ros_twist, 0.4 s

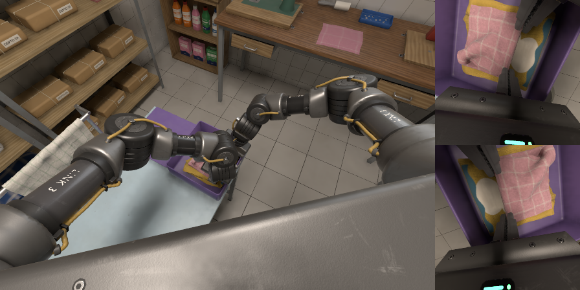R 482 -129 51, 3 33 -95, 69 68 26, 3. L 413 -65 52, 34 5 -94, -60 -76 -26, 2. Base. Head -12 60. Camera 116 -14 797, 49 -10 -87, -21 -98 0

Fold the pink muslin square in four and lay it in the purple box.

right_twist: {linear: {x: -0.003, y: -0.004, z: 0.000}, angular: {x: -0.04, y: 0.03, z: 0.02}}
right_gripper: {position: 0.011}
left_twist: {linear: {x: -0.005, y: -0.004, z: 0.000}, angular: {x: -0.04, y: 0.03, z: -0.02}}
left_gripper: {position: 0.012}
cmd_vel: {linear: {x: 0.000, y: 0.000}, angular: {z: 0.000}}
head: {pan: 0.00, tilt: 0.00}
